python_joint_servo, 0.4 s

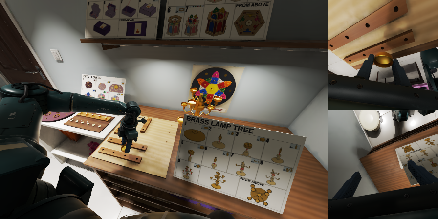R joints 157 70 -126 101 -64 115 -151, 349 -400 416, -1 0 -100, 0 100 0, 110. L joints 98 66 -120 111 -89 88 13, 337 358 91, -31 16 -94, -50 -87 2, 43. Torso joints 414. Base. Head 25 35. Camera 109 38 559, 74 35 -57, 42 -91 0
right.servo_j([2.744, 1.229, -2.200, 1.760, -1.120, 2.004, -2.631])
right.gripper.move(0.110)
left.servo_j([1.717, 1.157, -2.092, 1.937, -1.551, 1.530, 0.233])
left.gripper.move(0.043)
torso.move(0.414)
base.move(0.000, 0.000, 0.000)
head.move(0.437, 0.612)

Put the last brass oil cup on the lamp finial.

right.servo_j([2.748, 1.221, -2.197, 1.750, -1.114, 2.011, -2.634])
left.servo_j([1.905, 1.031, -1.995, 1.904, -1.396, 1.632, -0.123])
left.gripper.move(0.033)
torso.move(0.409)
head.move(0.434, 0.612)
